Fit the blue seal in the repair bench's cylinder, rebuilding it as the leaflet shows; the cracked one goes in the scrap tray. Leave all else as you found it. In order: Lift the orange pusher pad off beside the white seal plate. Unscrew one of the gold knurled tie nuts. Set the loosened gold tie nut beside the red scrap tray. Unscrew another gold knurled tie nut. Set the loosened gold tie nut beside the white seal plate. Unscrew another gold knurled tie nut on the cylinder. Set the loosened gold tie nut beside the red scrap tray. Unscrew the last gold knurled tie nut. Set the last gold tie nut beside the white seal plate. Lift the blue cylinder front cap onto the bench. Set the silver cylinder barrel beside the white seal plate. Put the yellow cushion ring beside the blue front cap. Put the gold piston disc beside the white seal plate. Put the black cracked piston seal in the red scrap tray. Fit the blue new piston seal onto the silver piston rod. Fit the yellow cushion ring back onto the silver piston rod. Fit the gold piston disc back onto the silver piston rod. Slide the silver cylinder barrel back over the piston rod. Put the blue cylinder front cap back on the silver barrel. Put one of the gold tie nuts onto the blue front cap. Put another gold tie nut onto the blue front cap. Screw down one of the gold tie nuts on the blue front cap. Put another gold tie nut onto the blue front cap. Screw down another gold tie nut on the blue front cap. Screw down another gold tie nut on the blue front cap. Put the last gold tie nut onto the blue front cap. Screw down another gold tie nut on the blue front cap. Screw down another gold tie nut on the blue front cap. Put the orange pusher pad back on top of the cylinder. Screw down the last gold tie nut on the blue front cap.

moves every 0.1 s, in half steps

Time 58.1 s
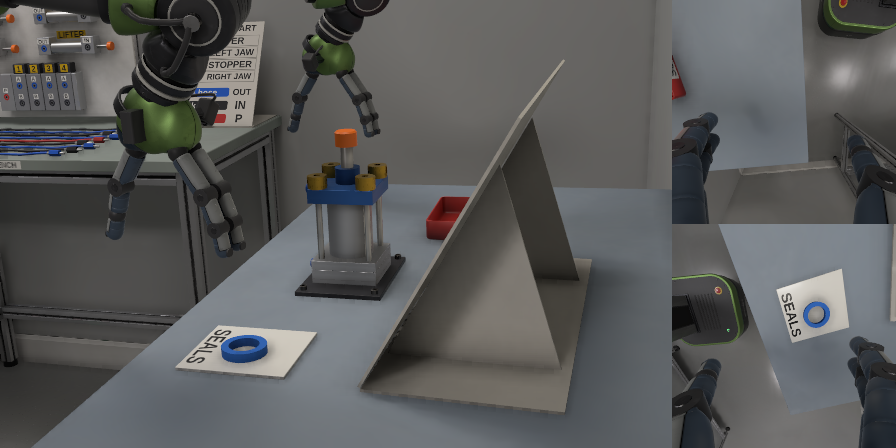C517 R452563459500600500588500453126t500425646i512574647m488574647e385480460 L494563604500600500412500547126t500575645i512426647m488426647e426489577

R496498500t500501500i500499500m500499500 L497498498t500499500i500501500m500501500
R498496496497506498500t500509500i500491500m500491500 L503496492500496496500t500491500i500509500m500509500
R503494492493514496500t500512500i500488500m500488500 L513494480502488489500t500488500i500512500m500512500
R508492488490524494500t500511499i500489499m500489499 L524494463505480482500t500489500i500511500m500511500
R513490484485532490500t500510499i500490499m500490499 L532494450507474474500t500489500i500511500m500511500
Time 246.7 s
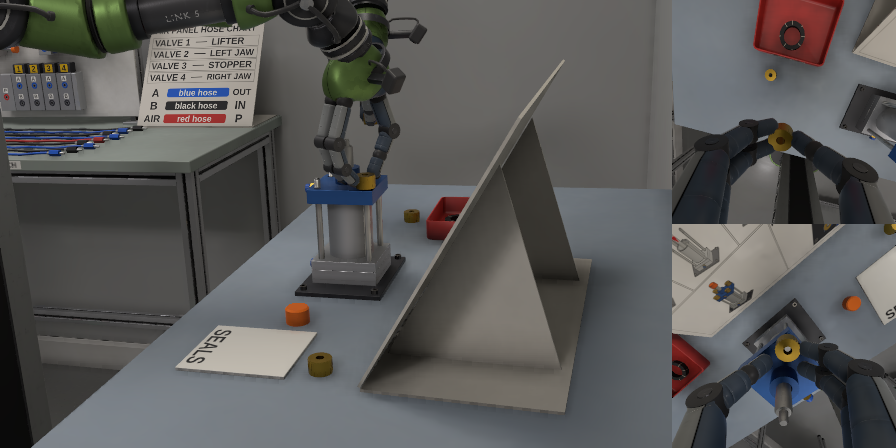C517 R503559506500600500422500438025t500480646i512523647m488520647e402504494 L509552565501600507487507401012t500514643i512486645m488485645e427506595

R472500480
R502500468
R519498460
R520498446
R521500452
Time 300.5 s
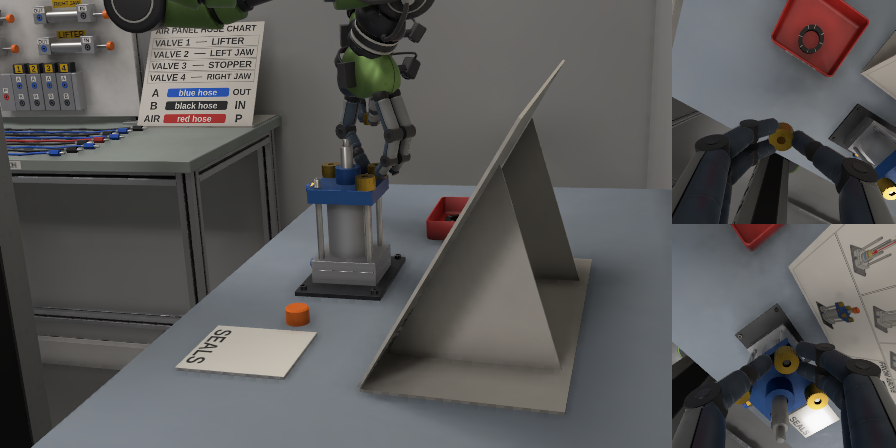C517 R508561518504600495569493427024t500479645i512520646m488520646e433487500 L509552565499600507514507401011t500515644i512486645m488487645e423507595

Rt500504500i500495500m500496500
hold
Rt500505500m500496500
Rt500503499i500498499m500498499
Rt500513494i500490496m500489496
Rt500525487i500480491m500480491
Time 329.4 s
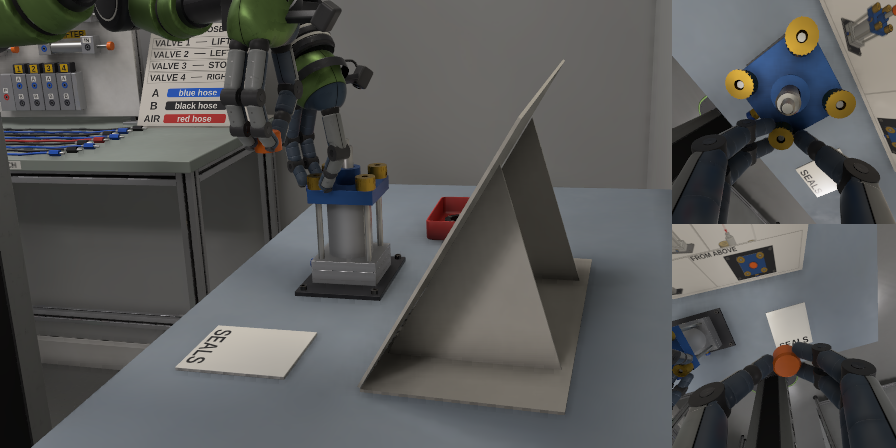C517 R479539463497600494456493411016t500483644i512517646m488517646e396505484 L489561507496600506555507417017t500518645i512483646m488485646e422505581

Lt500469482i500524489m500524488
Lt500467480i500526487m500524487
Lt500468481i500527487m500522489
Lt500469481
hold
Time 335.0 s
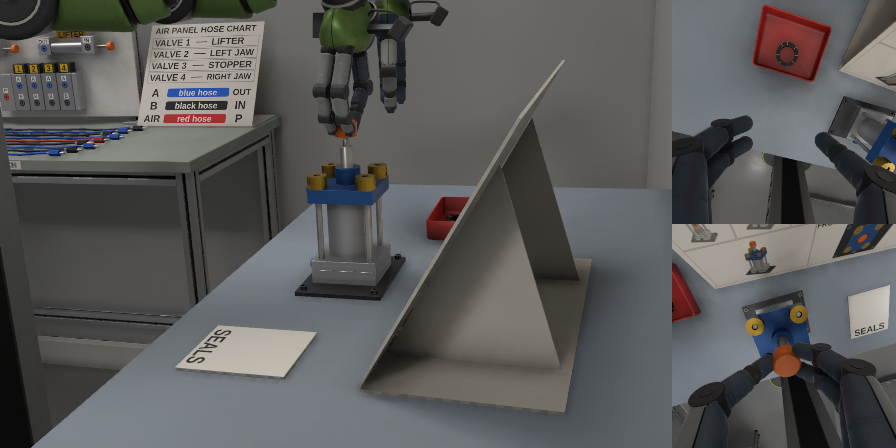C517 R500546514494600493456491411016t500483644i512517646m488517646e410501496 L517547565500600500489500401063t500541645i512460646m488461646e434504595

R497522498
R497520501
R497516501
R497516501
R498520499
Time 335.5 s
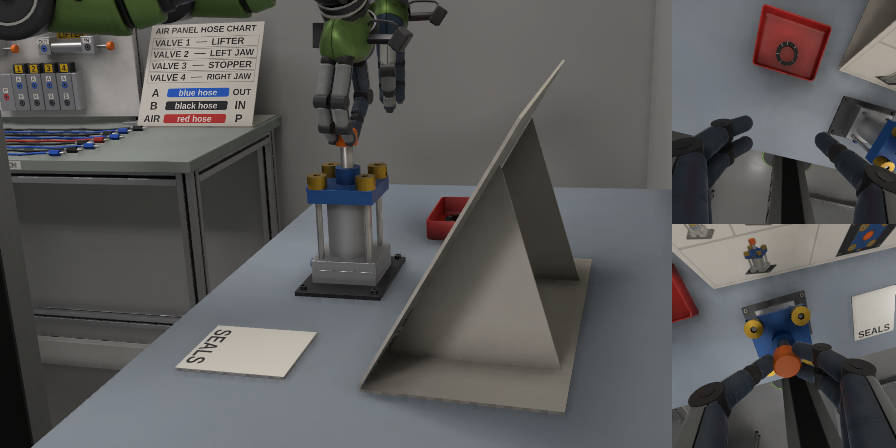C517 R500549513494600494456492411016t500483644i512517646m488517645e409501496 L517546565500600500489500401063t500541645i512460646m488461646e434504595

R498520499
Ri500471485m500472486
R498506499t500533481i500473488m500474489
R497494501t500533480
R497484501
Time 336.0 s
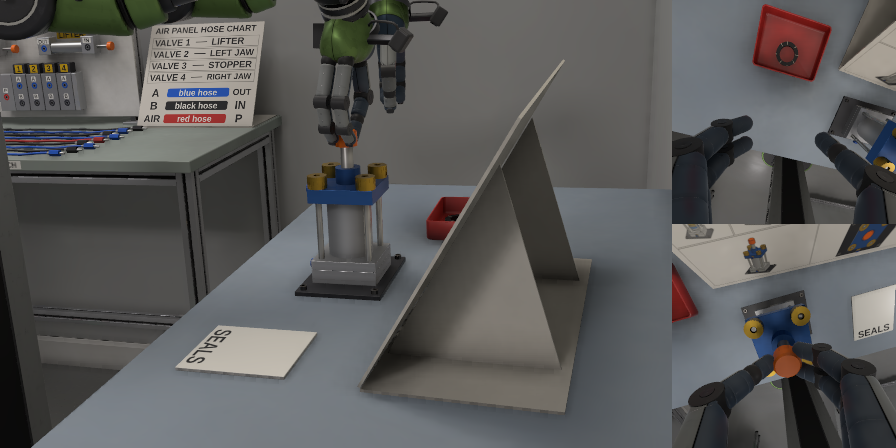C517 R500549514494600494456491411016t500484644i512517646m488518646e410501496 L517547565500600500489500401063t500541645i512460646m488461646e434504595

R498474499i500471487m500473488
R496464500t500532481i500471486
R496460500
R494470501t500531482i500472487
R497480501
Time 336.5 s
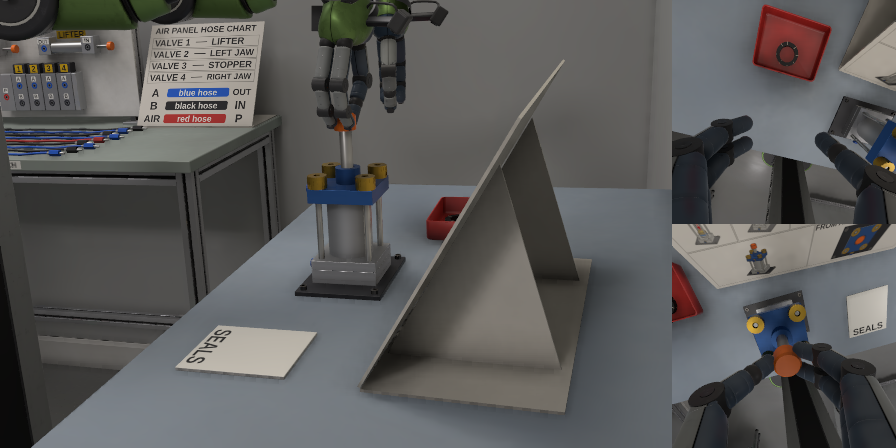C517 R499544513494600494456492411016t500484644i512517646m488518646e410501496 L517546565500600500489500401063t500541645i512460646m488461646e434504595

hold
hold
Rt500530483m500474488
hold
R497502501
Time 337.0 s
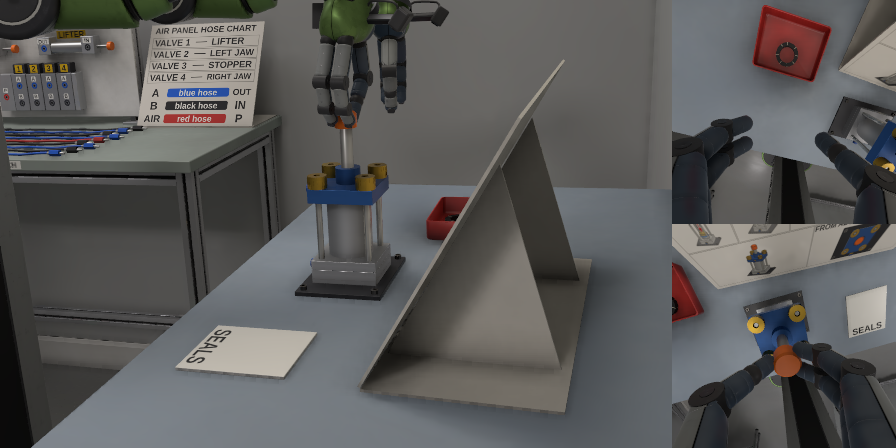C517 R500543513494600494456492411016t500484644i512517646m488518646e410501496 L517547565500600500489500401063t500541645i512460646m488461646e434504595

R497514501
R497526501498500499500
R497532501
R497528501497500501500t500516493i500485495m500486495 L498500499
R497518501t500501500i500499500m500499500
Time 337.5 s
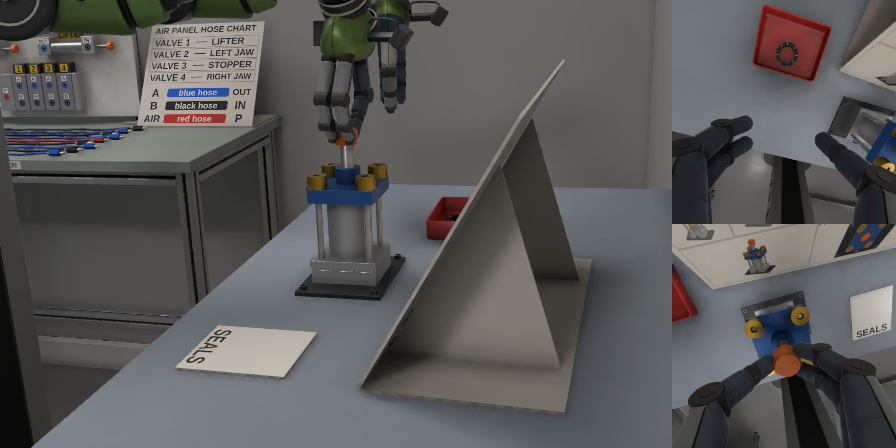C517 R500548514494600493456491411017t500484644i512517646m488518646e409502496 L517547565500600500489500401063t500541645i512460646m488461646e434504595

Rt500499500i500501500m500501500
Rt500498500i500502500m500503500
Rt500497500i500503500m500503500
Rt500494500i500506500m500505500
Rt500493500i500506499m500505500
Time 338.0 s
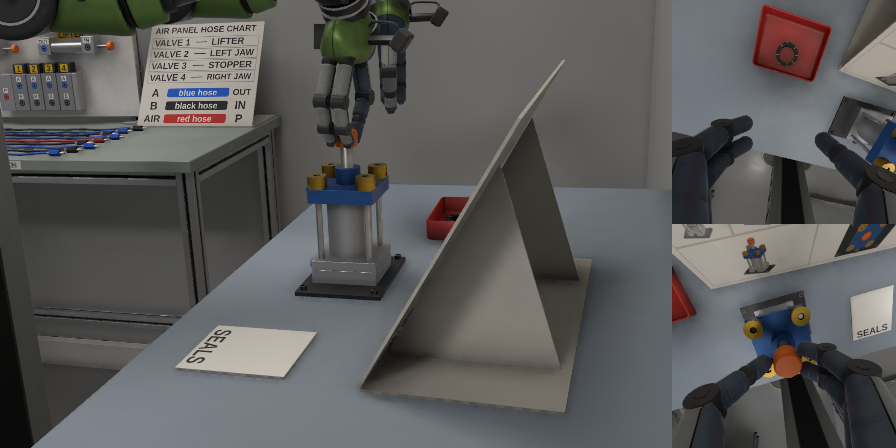C517 R500549514493599492456490411029t500478645i512523647m488524646e409501496 L517547565500600500489500401063t500541645i512460646m488461646e434504595

Rm500503500
Rt500497501i500501500
hold
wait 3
R498498499
R498490499
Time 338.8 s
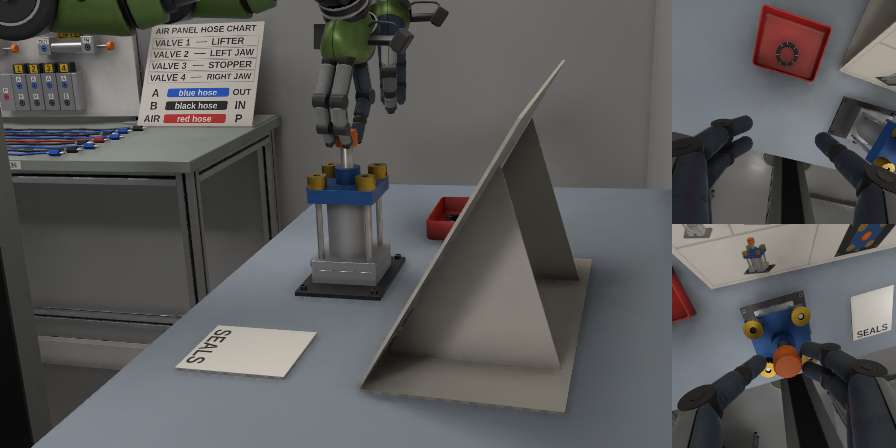C517 R500549514493599492456490411035t500473646i512525647m488525646e409502496 L517547565500600500489500401063t500541645i512460646m488461646e434504595

R498474499
R498462499
R497456501
R495458490t500492500i500509500m500509500
R490458472501500498500t500486500i500515500m500515500
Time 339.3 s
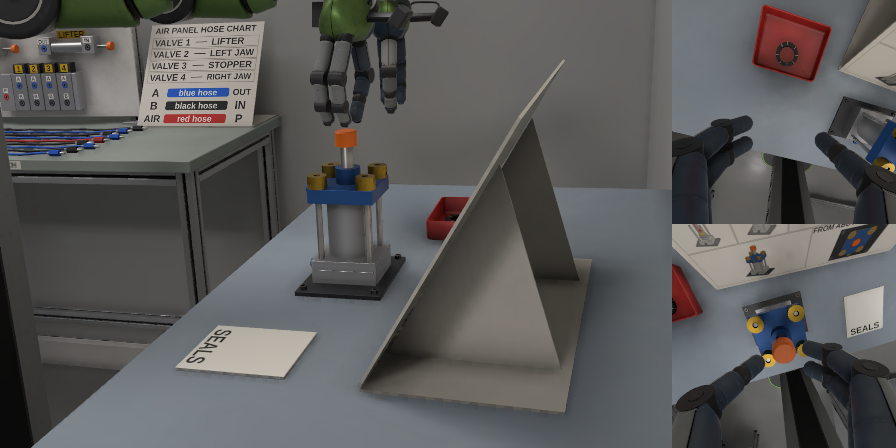C517 R500542513494600492456490411043t500469646i512529647m488530646e410501496 L517547565500600500489500401063t500541645i512460646m488461646e434504595

R481468440504500498500t500487500m500513500
R474482407504500498500
R468496384505500496500
R465506370505500496500
R464508367505500496500
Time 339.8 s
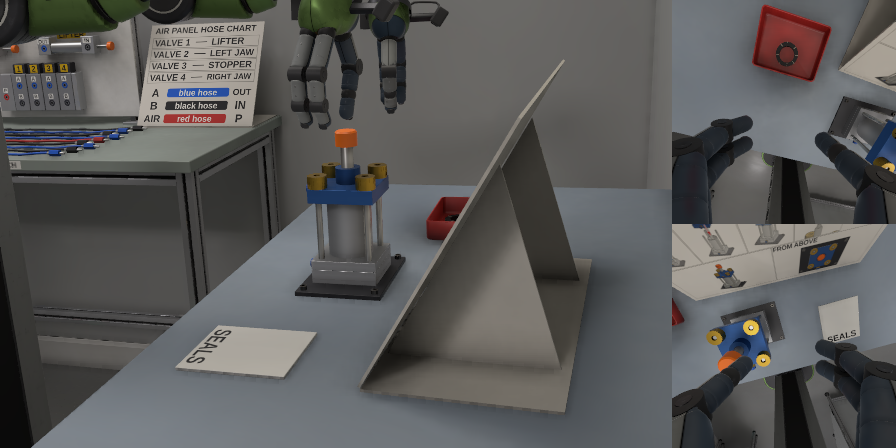C517 R494539492497600496455495411063t500459646i512540647m488540646e405503490 L517547565500600500489500401063t500541645i512460646m488461646e434504595

R463508369505500496500
R464508372505500496500
R465508373
R468508387502500497500
R473506404502500497500
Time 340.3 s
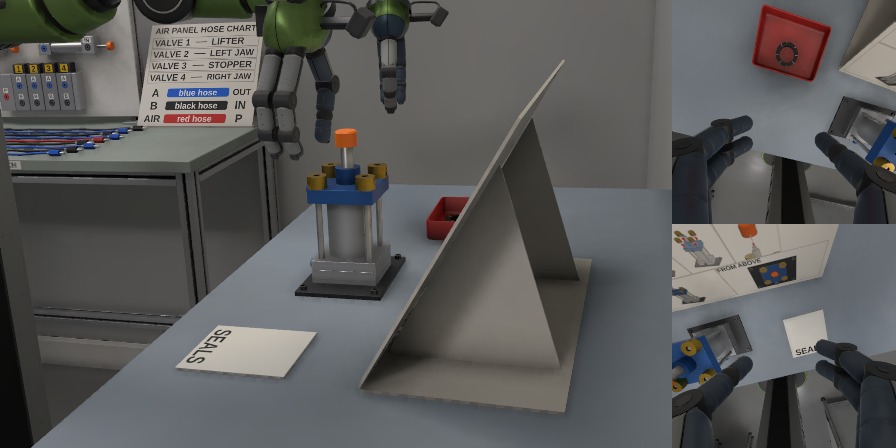C517 R487541466500600499455499411064t500459646i512540647m488540646e401504483 L517547565500600500489500401063t500541645i512460646m488461646e434504595

R480502435
R488500464
hold
hold
hold
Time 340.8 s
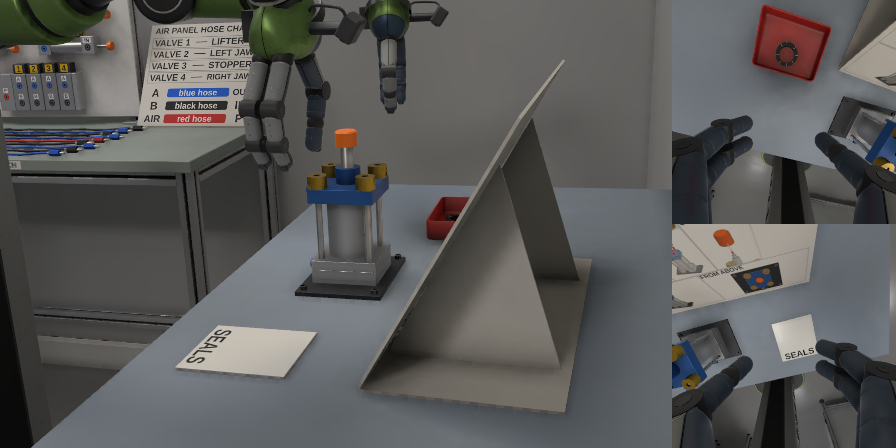C517 R486542459500600500455500410064t500459646i512540647m488540646e401504480 L517547565500600500489500401063t500541645i512460646m488461646e434504595

hold
hold
hold
hold
hold
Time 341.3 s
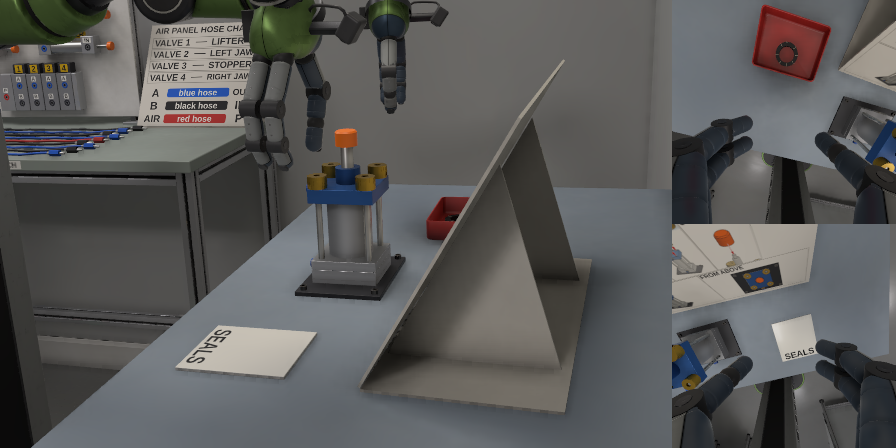C517 R486542459500600500455500411064t500459646i512540647m488540646e401504480 L517547565500600500489500401063t500541645i512460646m488461646e434504595

hold
hold
hold
hold
hold
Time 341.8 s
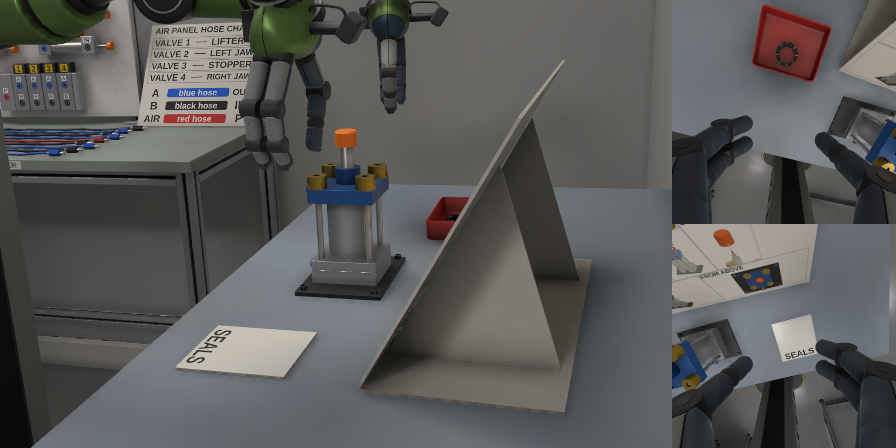C517 R486542459500600500455500411064t500459646i512540647m488540646e401504480 L517547565500600500489500401063t500541645i512460646m488461646e434504595

done
